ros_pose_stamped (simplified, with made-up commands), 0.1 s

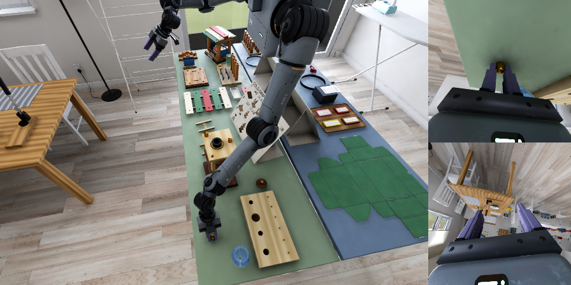R 567 -270 467, 71 -3 -71, -25 92 -29, 74. L 393 577 23, -4 42 -91, -100 -7 1, 19. Base. Camera 392 803 974, -8 -62 -78, -98 18 -3
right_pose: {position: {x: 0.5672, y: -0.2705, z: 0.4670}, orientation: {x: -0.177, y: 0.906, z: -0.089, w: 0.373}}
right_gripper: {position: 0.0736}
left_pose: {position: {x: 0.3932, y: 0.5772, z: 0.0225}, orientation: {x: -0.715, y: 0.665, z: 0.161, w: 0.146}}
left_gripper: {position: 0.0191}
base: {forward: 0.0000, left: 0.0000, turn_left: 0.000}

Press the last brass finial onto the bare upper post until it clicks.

right_pose: {position: {x: 0.5670, y: -0.2706, z: 0.4668}, orientation: {x: -0.177, y: 0.906, z: -0.089, w: 0.373}}
left_pose: {position: {x: 0.3934, y: 0.5772, z: 0.0225}, orientation: {x: -0.715, y: 0.665, z: 0.161, w: 0.146}}
left_gripper: {position: 0.0000}
base: {forward: 0.0000, left: -0.0001, turn_left: 0.000}
